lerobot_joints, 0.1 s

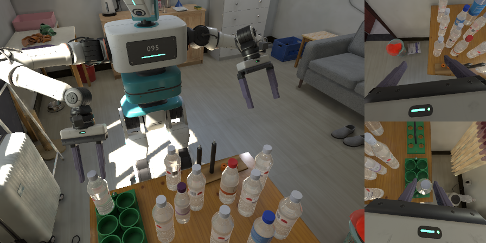R joints 115 66 -124 124 -117 65 74, 492 -312 909, 48 -8 -87, -16 -99 0, 56. L joints 27 75 -6 137 -114 95 54, 432 362 1009, 57 10 -82, 17 -98 0, 128. Torso joints 333. Base. Camera 1029 -178 1496, -74 25 -62, 33 94 -2
{"right_j1.pos": 115.1, "right_j2.pos": 66.0, "right_j3.pos": -123.5, "right_j4.pos": 124.0, "right_j5.pos": -116.5, "right_j6.pos": 65.2, "right_j7.pos": 73.8, "right_grip.pos": 44, "left_j1.pos": 26.6, "left_j2.pos": 75.2, "left_j3.pos": -5.6, "left_j4.pos": 136.9, "left_j5.pos": -114.2, "left_j6.pos": 95.4, "left_j7.pos": 54.3, "left_grip.pos": 100, "t1.pos": 332.9, "forward.pos": 0.0, "left.pos": 0.0, "turn_left.pos": 0.0}

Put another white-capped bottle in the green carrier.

{"right_j1.pos": 115.8, "right_j2.pos": 66.4, "right_j3.pos": -123.1, "right_j4.pos": 124.9, "right_j5.pos": -115.9, "right_j6.pos": 66.2, "right_j7.pos": 73.7, "right_grip.pos": 44, "left_j1.pos": 26.5, "left_j2.pos": 75.3, "left_j3.pos": -5.5, "left_j4.pos": 136.9, "left_j5.pos": -114.2, "left_j6.pos": 95.3, "left_j7.pos": 54.3, "left_grip.pos": 100, "t1.pos": 332.9, "forward.pos": 0.0, "left.pos": 0.0, "turn_left.pos": 0.0}
